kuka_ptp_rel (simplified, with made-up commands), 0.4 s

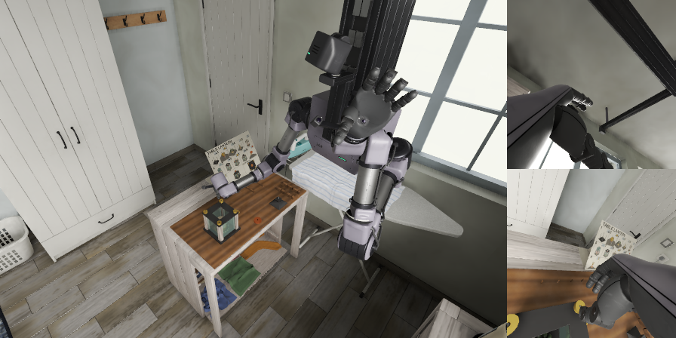R joints 3 17 79 -18 -100 115, 349 -510 233, -2 -3 -100, -49 -87 4, 33, tips 15 23 124, 23 71 125, 5 70 125, -11 40 66, -27 38 60. L joints 65 18 125 150 55 -150, 512 331 1127, 86 44 25, 36 -18 -92, 96, tips 15 12 123, 26 -105 124, 5 -106 125, -16 -106 122, -40 -102 103. Torso joints 760. Base. Camera 897 563 1322, -47 -64 -61, -80 60 0

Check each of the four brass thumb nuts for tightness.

R: PTP_REL {A1 -6.55, A2 1.25, A3 6.79, A4 -1.40, A5 20.89, A6 -25.95}
